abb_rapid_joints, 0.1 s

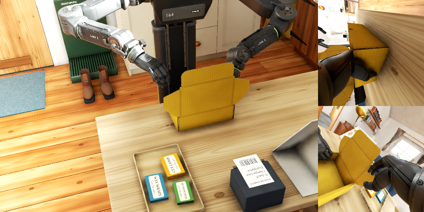R joints 82 64 -83 105 86 -29 3, 581 -192 192, 30 28 -91, 71 57 41, 27, tips 12 19 104, 18 59 105, 4 59 105, -10 59 102, -23 61 91. L joints 64 39 -87 102 38 -36 -18, 566 51 23, 66 9 -75, -9 99 4, 3, tips 13 -31 105, 17 -47 103, 4 -47 105, -11 -47 102, -23 -47 92. Torso joints 671. Base. Camera 1597 -351 896, -78 11 -62, 19 98 -7
T_ROB_R: MoveAbsJ [81.8,64.3,-83.0,105.4,85.6,-29.2,2.7], vmax, fine, tool0;
T_ROB_R: g_MoveTo 27.0;
T_ROB_R: Set_thumb [12.1,19.4,104.0];
T_ROB_R: Set_index [18.0,59.1,105.0];
T_ROB_R: Set_middle [3.9,59.1,104.8];
T_ROB_R: Set_ring [-10.2,58.9,101.9];
T_ROB_R: Set_little [-23.0,60.7,91.2];
T_ROB_L: MoveAbsJ [64.1,38.7,-86.5,101.9,37.6,-36.1,-18.4], vmax, fine, tool0;
T_ROB_L: g_MoveTo 3.2;
T_ROB_L: Set_thumb [12.5,-30.8,104.5];
T_ROB_L: Set_index [16.8,-46.5,103.3];
T_ROB_L: Set_middle [4.2,-46.7,104.7];
T_ROB_L: Set_ring [-10.9,-46.6,102.1];
T_ROB_L: Set_little [-23.1,-47.0,91.8];
Set_torso [670.9];
Set_base [0.0,0.0,0.0];

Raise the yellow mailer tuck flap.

T_ROB_R: MoveAbsJ [84.2,61.7,-82.1,102.3,81.8,-32.8,18.6], vmax, fine, tool0;
T_ROB_R: g_MoveTo 26.6;
T_ROB_R: Set_thumb [12.2,19.5,104.0];
T_ROB_R: Set_middle [3.9,58.3,104.5];
T_ROB_R: Set_ring [-10.2,58.7,101.9];
T_ROB_R: Set_little [-23.1,60.8,91.2];
T_ROB_L: MoveAbsJ [63.1,38.4,-86.4,100.9,35.9,-35.1,-18.2], vmax, fine, tool0;
T_ROB_L: g_MoveTo 0.0;
T_ROB_L: Set_thumb [17.8,-69.1,80.8];
T_ROB_L: Set_index [16.7,-34.1,97.7];
T_ROB_L: Set_middle [3.6,-36.7,99.7];
T_ROB_L: Set_ring [-9.6,-40.8,99.7];
T_ROB_L: Set_little [-23.0,-46.7,91.7];
Set_base [0.0,-0.1,0.0];
